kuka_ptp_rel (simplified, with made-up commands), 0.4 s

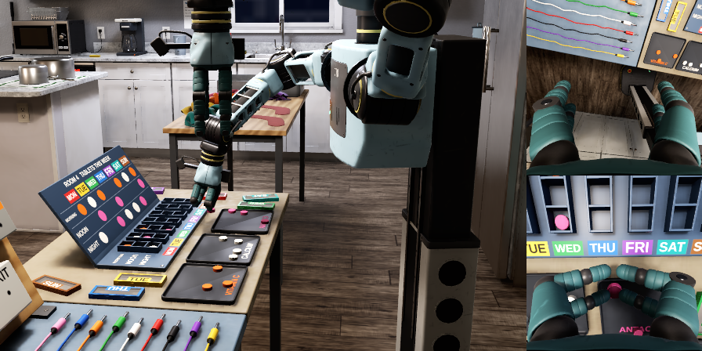R joints 82 70 -112 118 -119 62 -22, 420 -293 50, 19 -4 -98, -18 -98 0, 5, tips 19 -11 107, 19 10 107, -19 13 108, -19 -13 108. L joints 3 125 20 116 -49 93 -58, 359 311 400, 0 0 -100, 0 -100 0, 112, tips 19 66 131, 19 -66 131, -19 -66 131, -19 66 131. Torso joints 734. Base. Camera 318 1277 572, -3 -96 -26, -100 4 -1

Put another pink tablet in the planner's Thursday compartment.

R: PTP_REL {A1 -0.88, A2 -13.00, A3 2.72, A4 -21.51, A5 9.40, A6 -2.61, A7 -10.14}
R: GRIP(4.4)
L: PTP_REL {A1 0.05, A2 -0.12, A3 -0.12, A4 0.19, A5 -0.13, A6 -0.11, A7 0.07}
SET_torso({t1 1.1})
